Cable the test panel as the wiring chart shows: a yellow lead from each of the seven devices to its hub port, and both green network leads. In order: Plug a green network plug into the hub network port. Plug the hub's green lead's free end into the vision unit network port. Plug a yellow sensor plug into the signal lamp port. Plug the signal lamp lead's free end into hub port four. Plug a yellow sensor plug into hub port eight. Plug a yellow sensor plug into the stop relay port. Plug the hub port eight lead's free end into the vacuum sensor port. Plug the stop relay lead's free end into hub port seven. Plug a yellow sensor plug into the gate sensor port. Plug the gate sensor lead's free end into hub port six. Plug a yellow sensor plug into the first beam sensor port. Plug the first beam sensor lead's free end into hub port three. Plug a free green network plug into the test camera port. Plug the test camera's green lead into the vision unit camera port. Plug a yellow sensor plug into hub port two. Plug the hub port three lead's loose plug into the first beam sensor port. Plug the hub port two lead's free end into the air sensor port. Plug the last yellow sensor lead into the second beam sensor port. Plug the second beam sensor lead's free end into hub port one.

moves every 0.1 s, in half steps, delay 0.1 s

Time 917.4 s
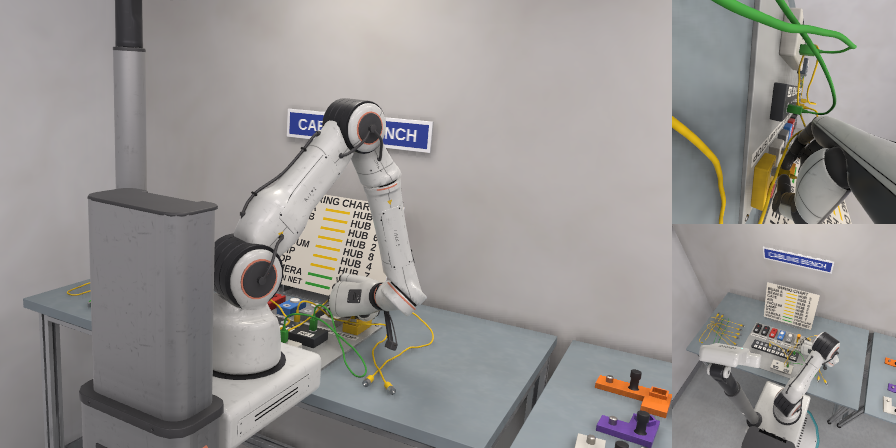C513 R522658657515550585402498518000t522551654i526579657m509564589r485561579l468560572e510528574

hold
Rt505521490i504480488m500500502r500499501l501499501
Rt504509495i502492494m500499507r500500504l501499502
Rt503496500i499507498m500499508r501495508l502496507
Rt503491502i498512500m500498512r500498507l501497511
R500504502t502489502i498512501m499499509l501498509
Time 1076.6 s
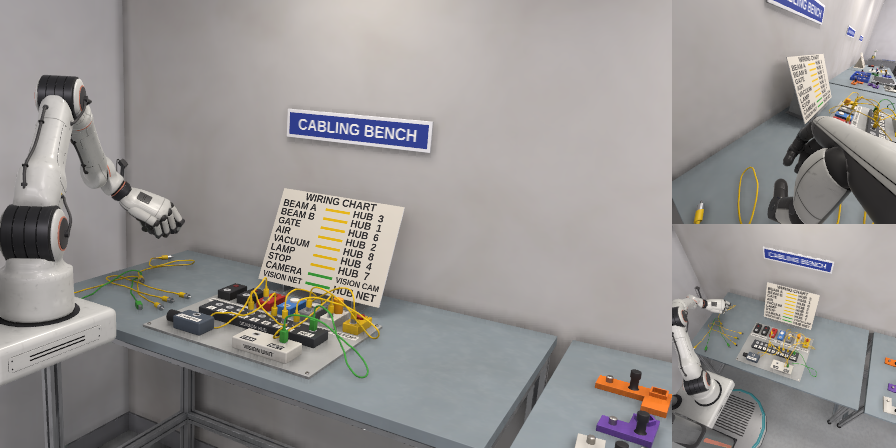C513 R372635760512585551598497482012t525542655i525591657m509561605r486557594l470556585e340526642

R489468476514490472500
R486464472517486466500
R484464469517484464500
R484468469519482464500
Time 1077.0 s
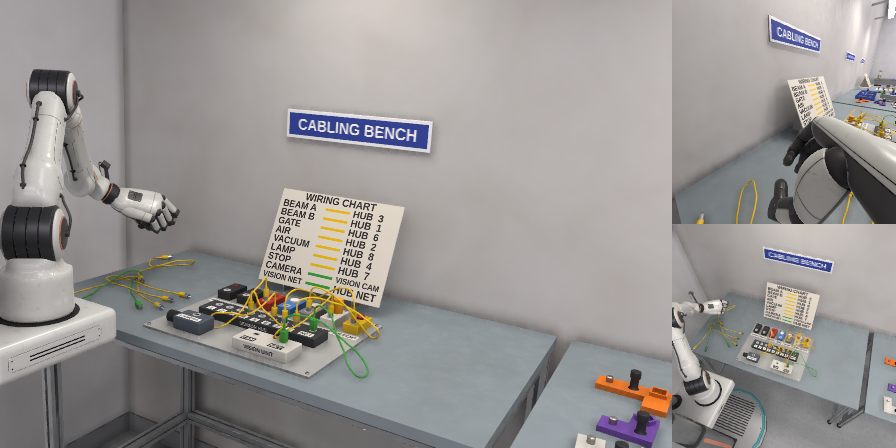C513 R370628755523576560597479490012t525542655i525591657m509561605r486557594l470556585e337523637

R484472471521480467500
R486476470521478467500
R486482470521476467500
R486488470521474469500
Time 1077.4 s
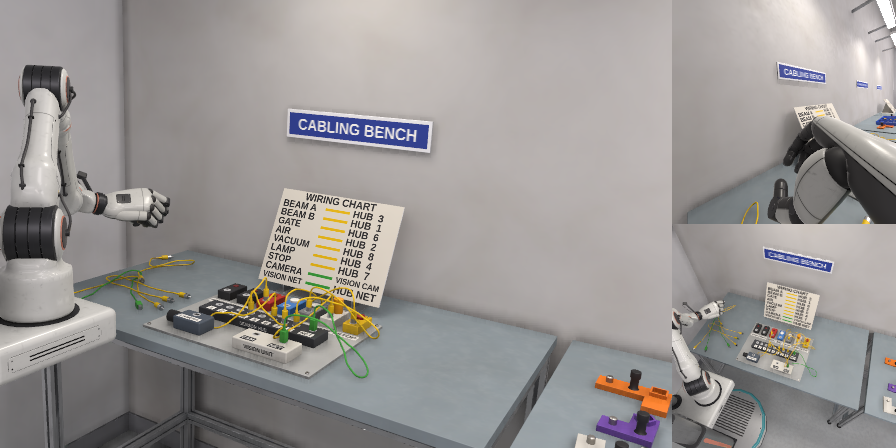C513 R367621750531560574589455499012t525542655i525591657m509561605r486557594l470556585e334521635

R486496472520474471500
R486500472520472473500
R488504472518470474500
R490506472518470474500
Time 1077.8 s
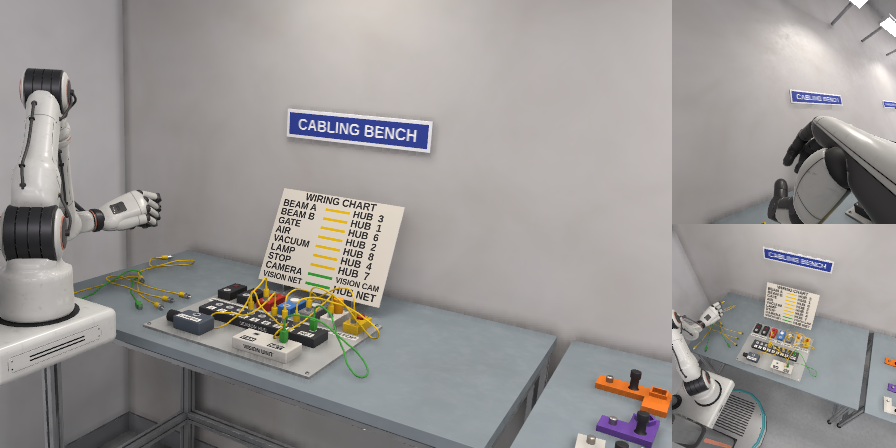C513 R363618745526543587577436508012t525542655i525591657m509561605r486557594l470556585e334524638

R490506474518470476500
R489508476515468478500
R489508476513466480500
R490506474511466481500
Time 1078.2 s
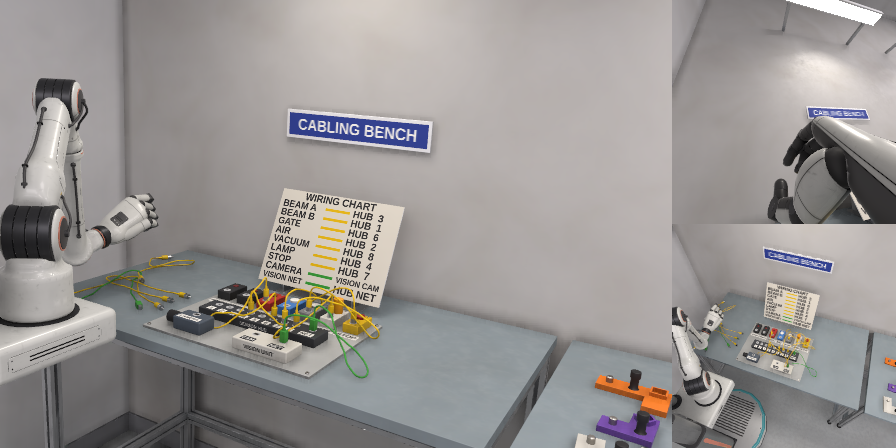C513 R360619740512529595561422517012t525542655i525591657m509561605r486557594l470556585e339529645

R489506476511464481500
R491506476509464481500
R491506476507466483500
R491504476506466485500
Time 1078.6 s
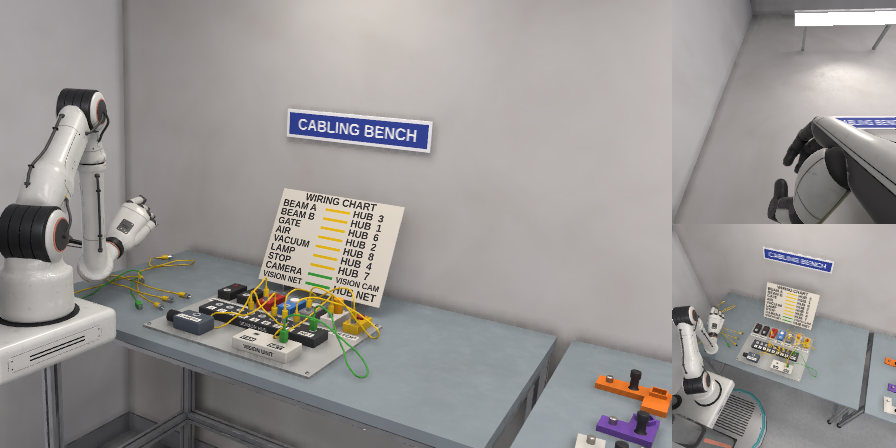C513 R356620735491523597543413525012t525542655i525591657m509561605r486557594l470556585e351534651

R493504479504468486500
R496502483502472488500
R496500483501474490500
R496500483501476490500
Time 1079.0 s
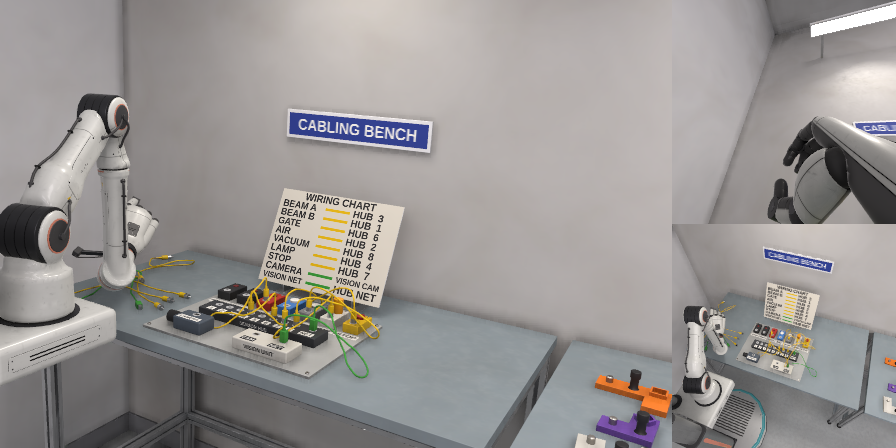C513 R352621731471523593527409531012t525542655i525591657m509561605r486557594l470556585e363536650

R496502483499478490500
R494502485498478490500
R494500485498476490500
R496500485498476490500
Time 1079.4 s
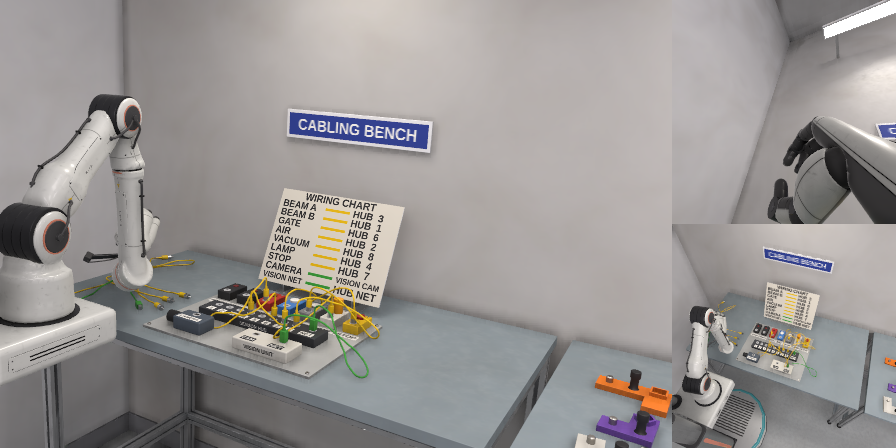C513 R350622728458526587515407535012t525542655i525591657m509561605r486557594l470556585e371536648

R496500483496476489500
R494500485494476489500
R492500483494476489500
R492500483494474489500
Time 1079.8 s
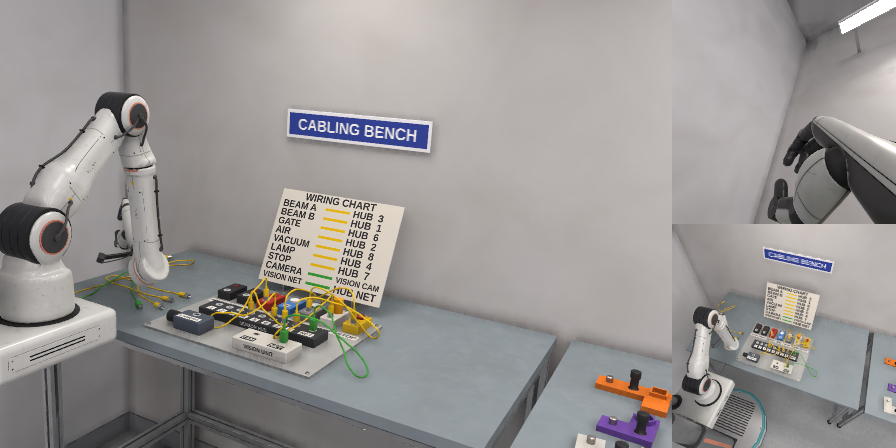C513 R347623724445532577501408539012t525542655i525591657m509561605r486557594l470556585e376534643

R492500483492472487500
R490500482490472484500
R491500480488470484500
R489500480488470484500
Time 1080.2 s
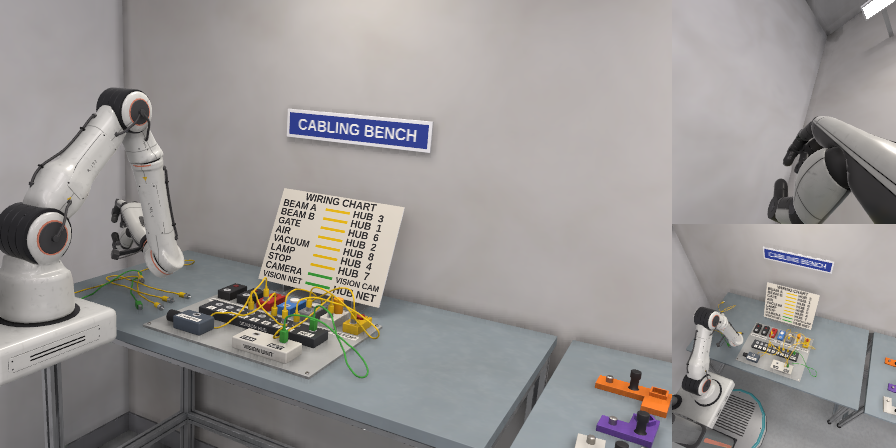C513 R344624720434541563484411542012t525542655i525591657m509561605r486557594l470556585e378531639

R489502480487468482500
R487502478483466481500
R487502476481466479500
R483502475481466477500
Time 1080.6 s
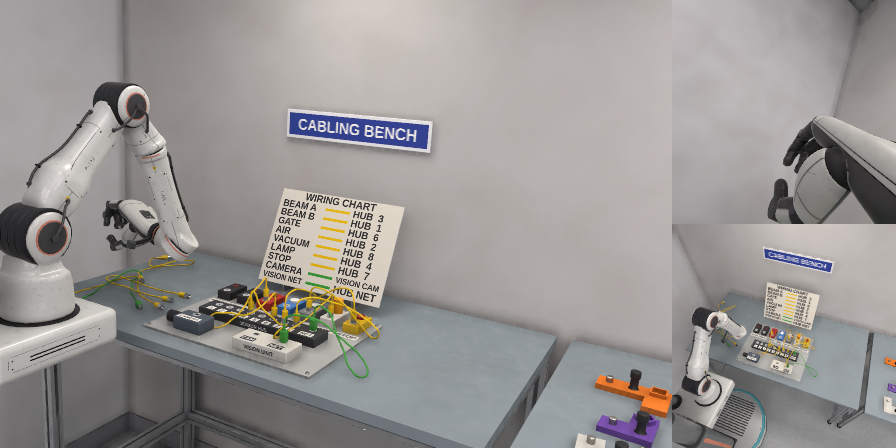C513 R341626715427556541463419545012t525542655i525591657m509561605r486557594l470556585e377528636

R481506475477466474500
R481512475476464474500
R481520475474466472500
R482526473472466470500
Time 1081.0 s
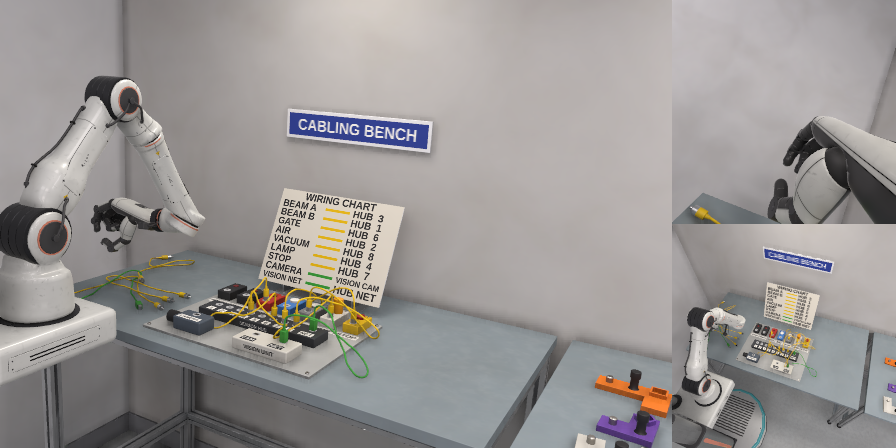C513 R338629708432572511438435544012t525542655i525591657m509561605r486557594l470556585e373525634

R480532471472466468500
R480540471473466466500
R478548470471468461500
R478552470471470461500
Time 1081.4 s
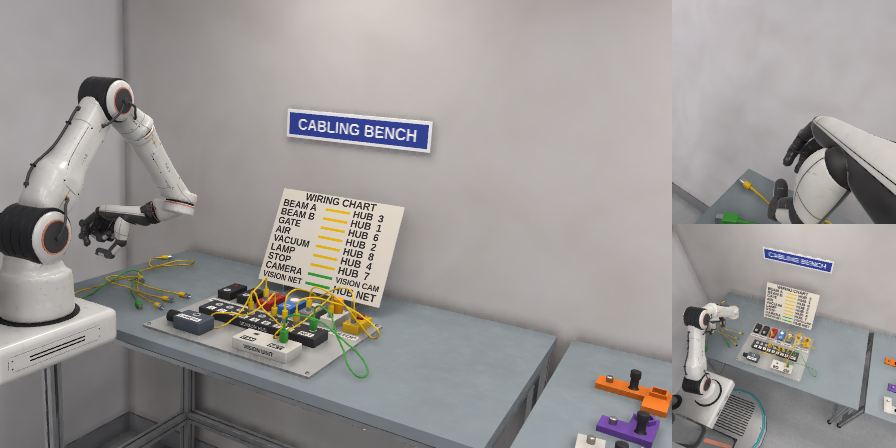C513 R335638701452585478415461537012t525542655i525591657m509561605r486557594l470556585e367526638

R480554473475474464500
R483556475480478469500
R487554476487484478500
R491552478492490485500
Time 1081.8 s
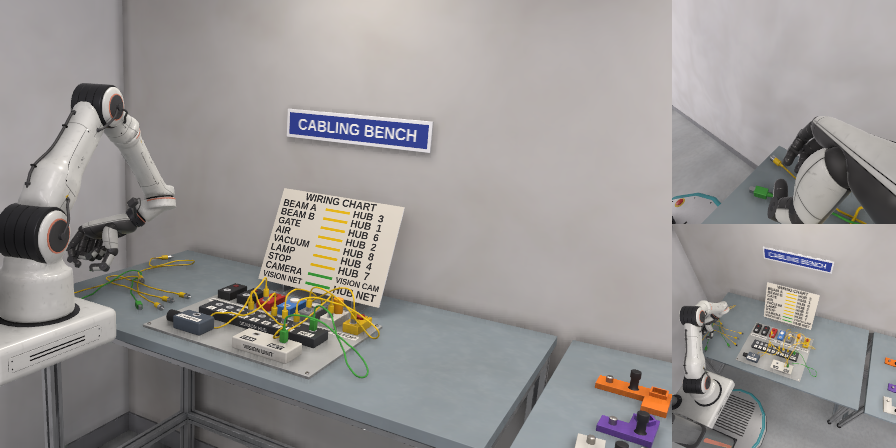C513 R332650694481587454403492523012t525542655i525591657m509561605r486557594l470556585e360531646

R494544483497494492500
R498536488501498496500
R499524492
R501514494
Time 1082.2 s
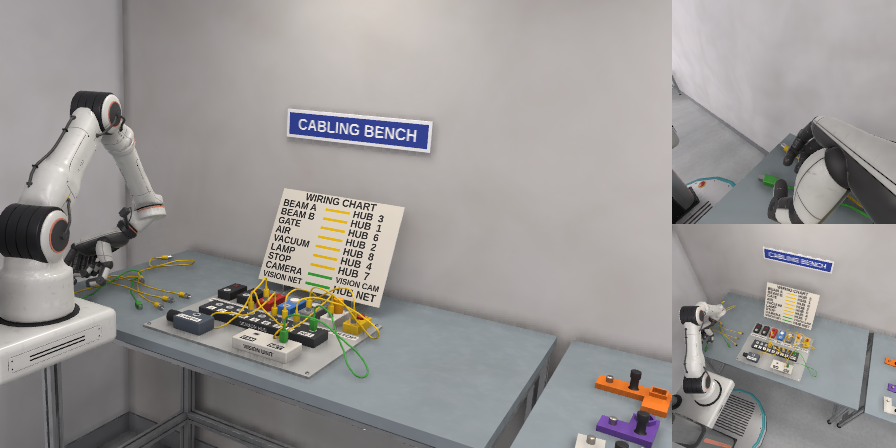C513 R331661691491585449402500518012t525542655i525591657m509561605r486557594l470556585e358535650

R501506496
hold
R500498498500500500500
hold
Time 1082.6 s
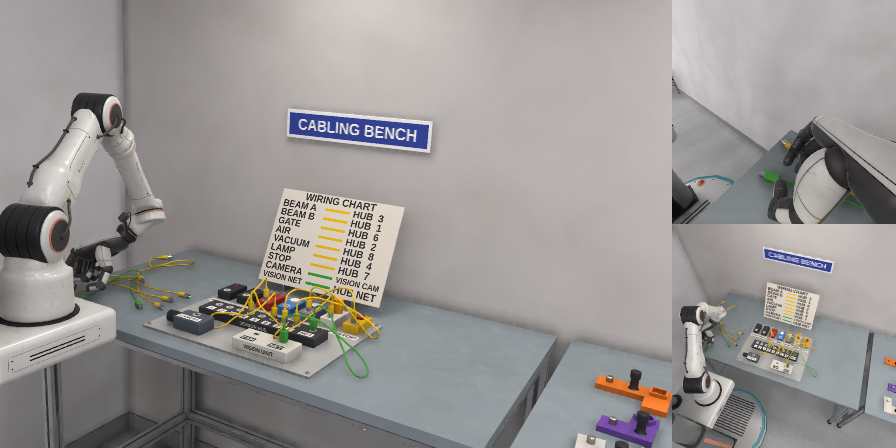C513 R331663690490586449402500518012t525542655i525591657m509561605r486557594l470556585e358536651

hold
R498504490
R496512483502498500500
R495520477
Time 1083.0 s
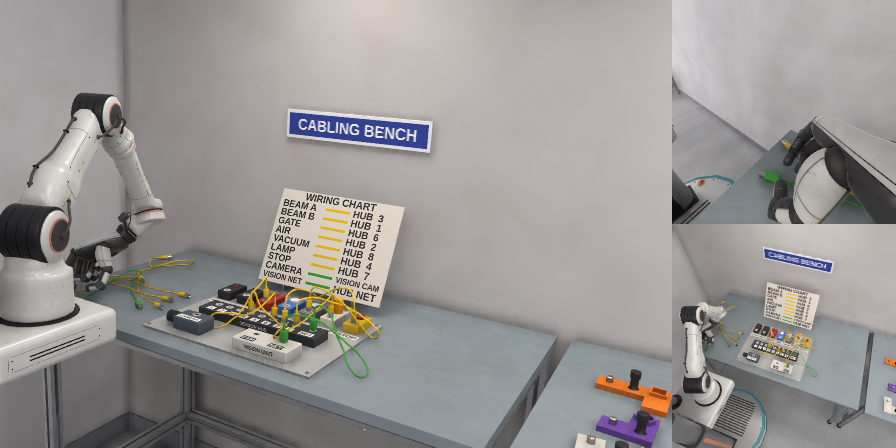C513 R331664690491586449402500518012t525542655i525591657m509561605r486557594l470556585e358536651

R496524475502498500500
R497526479
R498522490
R499516496
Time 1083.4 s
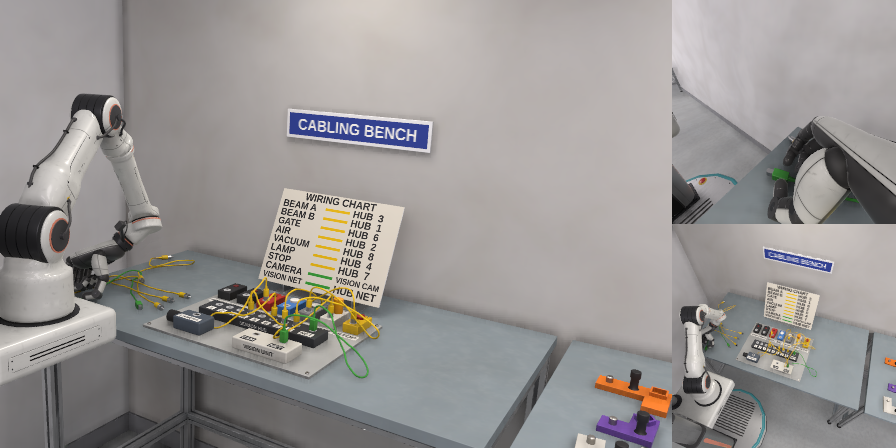C513 R330669686491586450401500517012t525542655i525591657m509561605r486557594l470556585e357537652

R500510498
hold
Rt499500500
hold
hold
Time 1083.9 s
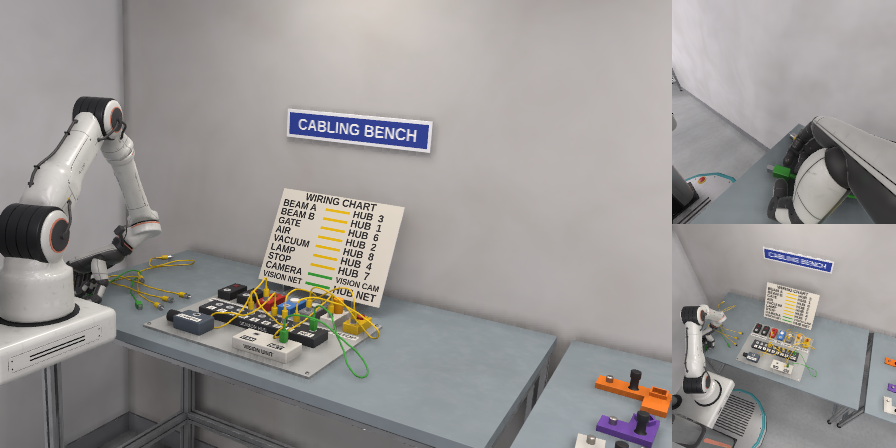C513 R329672686491586450401500517012t525543655i525591657m509561605r486557594l470556585e357538653

Rt499502500i500498500
Rt499505500i500495500
hold
Ri500495500
Rt500502500i501495500
Rt500502500i501495500
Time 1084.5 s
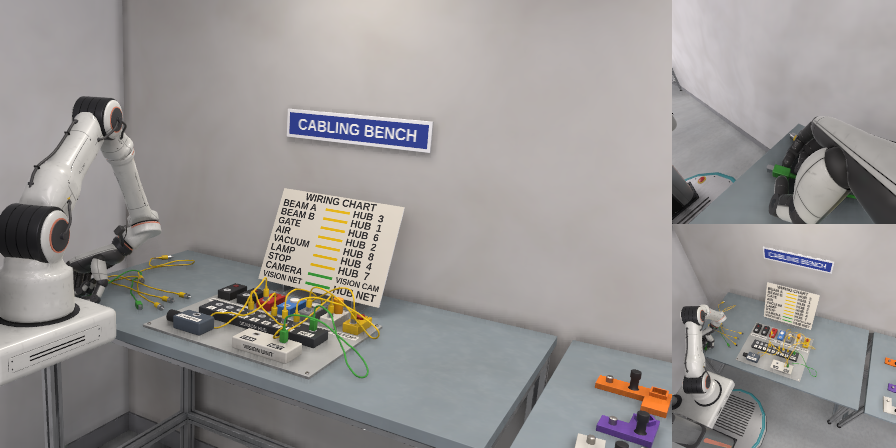C513 R329672686491586450401500517005t525547655i525586657m509561605r486557594l470556585e357538653

Rt500503500i501495500
Rt499499499i500499499
Rt499501499i500498498m500500498r500500498l501500498
Rt500504498i500496497m500499495r500500496l501500496
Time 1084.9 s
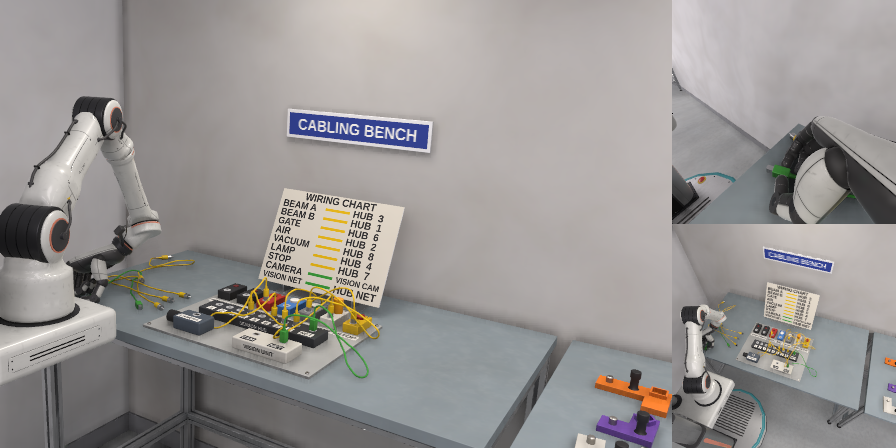C513 R329672686491586450401500517002t525548655i526582657m509561605r486557594l470556585e358538653

Rt500502499i500498499r500500496
Rt500502500i500498500m500500495r500500496l501501496
Rm500500496r500500496l500501497
Rt500502500m500500496r500501496l500501497
